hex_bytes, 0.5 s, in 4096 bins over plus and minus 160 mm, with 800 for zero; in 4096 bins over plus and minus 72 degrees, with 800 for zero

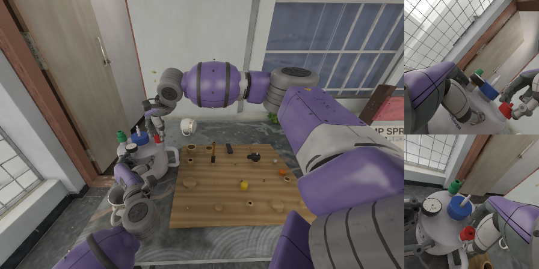R -168 270 447, 0 100 1, -73 0 68, 38, tips 15 20 124, 24 73 126, 6 73 125, -10 40 66. L -215 312 375, 8 12 99, 97 21 -11, 41, tips 18 -8 124, 15 -86 125, 6 -44 74, -10 -40 66. Base. Head -48 31. Camera 444, 0 51 86, 100 0 0

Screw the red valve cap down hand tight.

8037F9805800800800BED8008518068007A37FA8007A18018008008008008008008008008009AA7F77F880C80780480E800800800800800800800800800800800
